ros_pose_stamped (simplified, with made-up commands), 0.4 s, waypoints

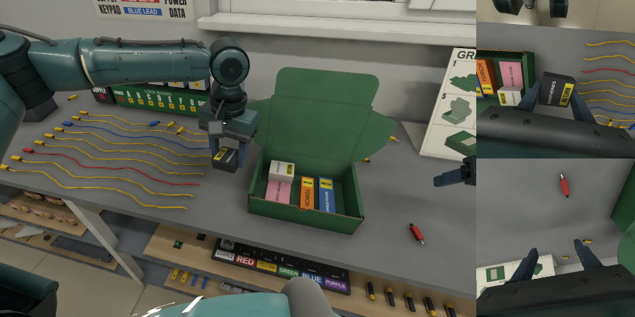R 494 -335 120, 52 1 -86, -3 100 0, 70. L 458 136 115, 0 2 -100, 16 99 2, 55. Base. Head 15 43. Camera 110 21 448, 71 19 -68, 26 -97 0
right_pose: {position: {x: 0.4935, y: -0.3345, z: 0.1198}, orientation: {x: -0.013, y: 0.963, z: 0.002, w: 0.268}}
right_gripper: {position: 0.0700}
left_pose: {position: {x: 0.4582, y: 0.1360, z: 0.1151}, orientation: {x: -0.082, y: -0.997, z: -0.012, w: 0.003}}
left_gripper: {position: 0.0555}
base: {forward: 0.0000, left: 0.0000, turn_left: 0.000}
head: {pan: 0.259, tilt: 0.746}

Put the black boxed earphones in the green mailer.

right_pose: {position: {x: 0.4934, y: -0.3346, z: 0.1196}, orientation: {x: -0.013, y: 0.963, z: 0.003, w: 0.268}}
left_pose: {position: {x: 0.4645, y: 0.0187, z: 0.1120}, orientation: {x: 0.004, y: -1.000, z: 0.000, w: 0.002}}
left_gripper: {position: 0.0463}
